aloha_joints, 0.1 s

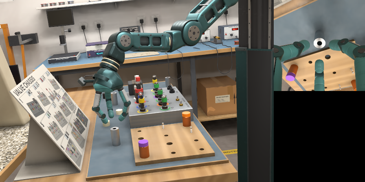R joints 14 51 48 10 -60 165, 684 -134 111, 0 0 -100, -100 2 0, 41, tips 0 -29 152, 25 14 153, -25 14 153. Torso joints 732. Base. Camera 1274 640 452, -65 -71 -26, -71 69 -10
[0.245, 0.884, 0.839, 0.170, -1.046, 2.883, 0.28, 0.000, -0.029, 0.152, 0.025, 0.014, 0.153, -0.025, 0.014, 0.153, 0.732, 0.000, 0.000, 0.000]

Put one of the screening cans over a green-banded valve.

[0.246, 0.880, 0.864, 0.168, -1.066, 2.887, 0.28, 0.000, -0.028, 0.153, 0.025, 0.014, 0.153, -0.025, 0.015, 0.153, 0.710, 0.000, 0.000, 0.000]
